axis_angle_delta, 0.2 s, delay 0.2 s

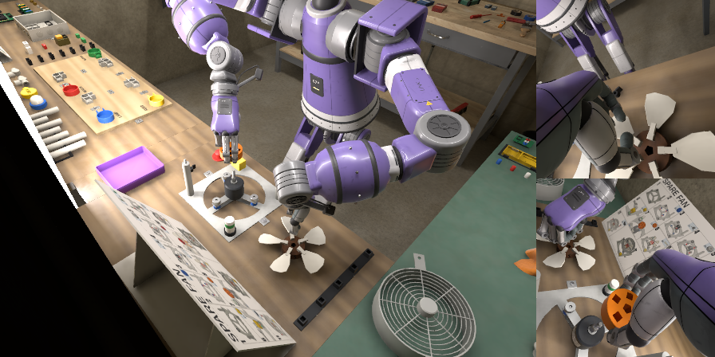R 426 42 176, 0 1 -100, 68 73 1, 51, tips 15 13 124, 24 78 125, 6 79 125, -10 42 56. L 408 269 64, 17 5 -98, 90 40 17, 9, tips 18 -29 106, 18 -63 107, 6 -44 74, -10 -40 66. Base. Camera 841 566 727, -52 -49 -70, -72 70 4

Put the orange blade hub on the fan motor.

right position: -0.5 0.3 -4.6; rotation: 0.44 0.70 -0.56 0.6; gripper: 3.6; thumb: 0.1 2.3 -0.4; index: -0.1 -1.3 -0.2; middle: 0.0 -1.2 -0.3; ring: 0.0 0.0 0.0
left position: 0.0 -0.2 -0.1; rotation: 0.27 0.22 -0.94 18.1; gripper: 1.0; thumb: 0.0 0.0 0.1; index: 0.0 -0.1 0.1; middle: 0.0 0.0 0.1; ring: 0.0 0.0 0.1
base: 0.0 0.0 0.0
